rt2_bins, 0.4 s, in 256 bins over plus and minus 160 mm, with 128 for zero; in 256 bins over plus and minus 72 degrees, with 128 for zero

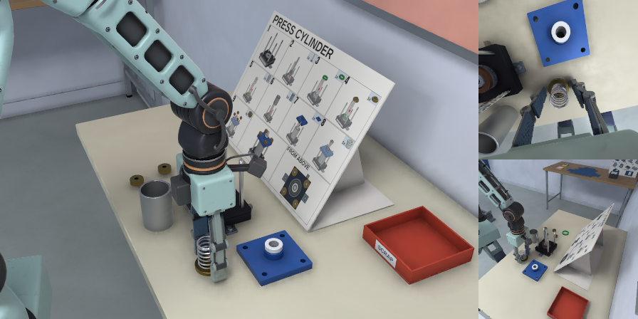R 356 159 824, 0 0 -100, 23 -97 0, 62. Base. Camera 256 -566 1474, 17 83 -54, 98 -21 -1

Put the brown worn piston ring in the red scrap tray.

0 128 128 162 128 128 128 141 128 128 128
